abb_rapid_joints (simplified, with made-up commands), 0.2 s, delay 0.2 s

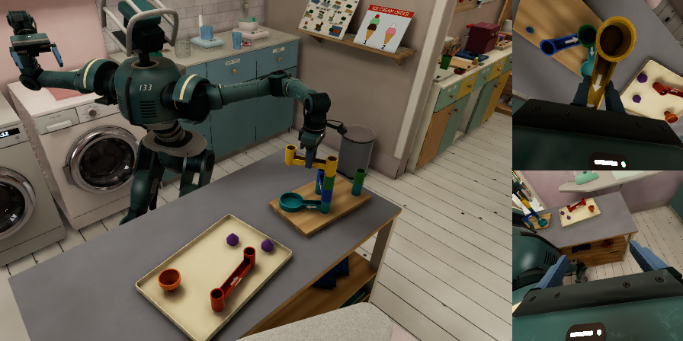R joints 58 79 10 124 -45 90 0, 266 -246 473, 41 73 -55, 89 -46 5, 110. L joints 76 127 -70 87 -82 99 49, 111 682 235, 1 -1 -100, 100 -6 1, 26. Torso joints 369. Base. Camera 1092 899 889, -76 -32 -57, -39 92 1
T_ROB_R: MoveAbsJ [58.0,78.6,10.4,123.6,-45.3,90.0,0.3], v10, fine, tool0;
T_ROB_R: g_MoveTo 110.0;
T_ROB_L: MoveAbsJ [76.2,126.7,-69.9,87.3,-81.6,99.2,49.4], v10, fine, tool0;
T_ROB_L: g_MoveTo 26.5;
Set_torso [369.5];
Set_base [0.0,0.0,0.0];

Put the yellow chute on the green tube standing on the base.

T_ROB_R: MoveAbsJ [57.9,78.5,10.5,123.7,-45.4,90.0,0.3], v10, fine, tool0;
T_ROB_L: MoveAbsJ [74.3,125.7,-72.2,66.8,-83.6,97.9,46.6], v500, fine, tool0;
T_ROB_L: g_MoveTo 0.2;
Set_base [0.0,-0.1,0.0];
